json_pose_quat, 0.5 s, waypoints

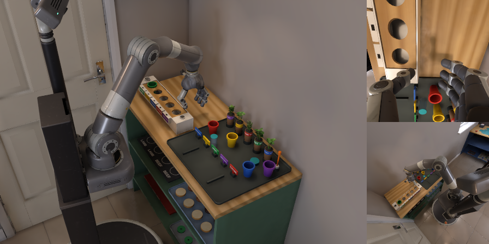R 567 294 122, 3 1 -100, 99 16 3, 61, tips 0 -44 176, 30 40 178, 0 41 178, -30 40 178. Base. Camera -47 -1231 1309, 27 73 -62, 94 -35 0
{"arm": {"position": [0.567, 0.294, 0.122], "rotation": [0.008, 0.647, 0.763, 0.014], "gripper": 0.061, "thumb": [0.000, -0.044, 0.176], "index": [0.030, 0.040, 0.178], "middle": [0.000, 0.041, 0.178], "ring": [-0.030, 0.040, 0.178]}, "base": [0.000, 0.000, 0.000]}

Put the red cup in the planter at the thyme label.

{"arm": {"position": [0.628, 0.158, 0.115], "rotation": [0.005, 0.646, 0.763, 0.007], "ring": [-0.030, 0.041, 0.178]}}
